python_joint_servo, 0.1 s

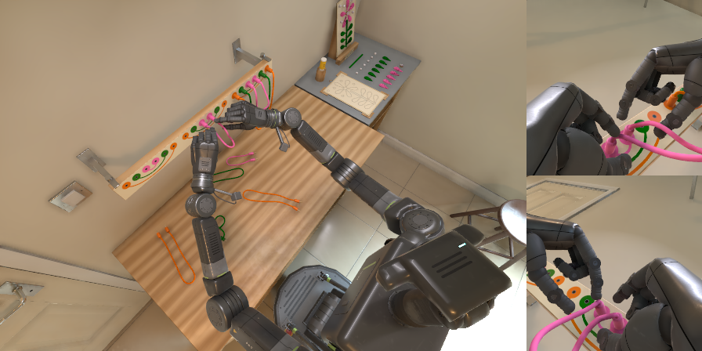R joints 56 24 -17 77 112 -39 -76, 661 -131 454, 71 65 -27, 0 39 92, 18, tips 15 30 124, 12 82 127, 7 44 75, -10 40 66, -21 39 60. L joints 63 7 -35 74 95 -19 -65, 662 -75 455, 70 -65 -28, 0 39 -92, 10, tips 15 -30 125, 15 -67 126, 6 -44 75, -10 -40 66, -22 -39 60. Torso joints 333. Base. Camera 210 188 1100, 32 -35 -88, -77 -64 -2
right.servo_j([0.980, 0.414, -0.302, 1.337, 1.963, -0.679, -1.324])
right.gripper.move(0.018)
right.move_thumb(0.015, 0.030, 0.124)
right.move_index(0.012, 0.082, 0.127)
right.move_middle(0.007, 0.044, 0.075)
right.move_ring(-0.010, 0.040, 0.066)
right.move_little(-0.021, 0.039, 0.060)
left.servo_j([1.095, 0.127, -0.616, 1.285, 1.663, -0.333, -1.126])
left.gripper.move(0.010)
left.move_thumb(0.015, -0.030, 0.125)
left.move_index(0.015, -0.067, 0.126)
left.move_middle(0.006, -0.044, 0.075)
left.move_ring(-0.010, -0.040, 0.066)
left.move_little(-0.022, -0.039, 0.060)
torso.move(0.333)
base.move(0.000, 0.000, 0.000)

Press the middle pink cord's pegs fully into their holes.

right.servo_j([0.963, 0.431, -0.308, 1.387, 1.949, -0.658, -1.285])
right.gripper.move(0.010)
right.move_thumb(0.016, 0.031, 0.124)
right.move_index(0.015, 0.065, 0.125)
right.move_ring(-0.010, 0.040, 0.065)
left.servo_j([1.089, 0.158, -0.648, 1.337, 1.611, -0.305, -1.038])
left.move_index(0.014, -0.065, 0.126)
left.move_little(-0.021, -0.039, 0.059)
base.move(0.000, 0.000, -0.001)
